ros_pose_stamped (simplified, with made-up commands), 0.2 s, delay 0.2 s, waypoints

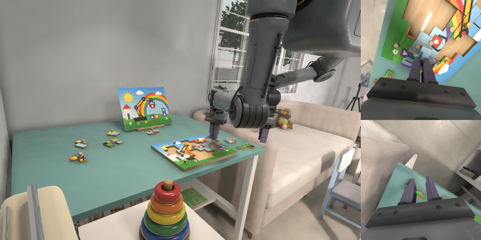R 290 -136 72, 0 0 -100, -81 59 0, 28. L 398 83 68, 0 1 -100, 87 49 1, 11. Base. Camera -358 682 408, 85 -46 -27, -45 -89 8
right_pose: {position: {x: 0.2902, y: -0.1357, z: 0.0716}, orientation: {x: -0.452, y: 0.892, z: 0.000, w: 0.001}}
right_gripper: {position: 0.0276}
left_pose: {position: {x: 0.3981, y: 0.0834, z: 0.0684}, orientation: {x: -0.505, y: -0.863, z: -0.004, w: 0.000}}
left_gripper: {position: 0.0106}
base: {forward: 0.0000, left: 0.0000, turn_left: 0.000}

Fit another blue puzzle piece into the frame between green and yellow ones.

right_pose: {position: {x: 0.2904, y: -0.1359, z: 0.0719}, orientation: {x: -0.456, y: 0.890, z: 0.002, w: -0.001}}
left_pose: {position: {x: 0.4067, y: 0.0565, z: 0.0476}, orientation: {x: -0.536, y: -0.844, z: -0.001, w: -0.001}}
left_gripper: {position: 0.0000}
base: {forward: 0.0000, left: 0.0001, turn_left: -0.001}
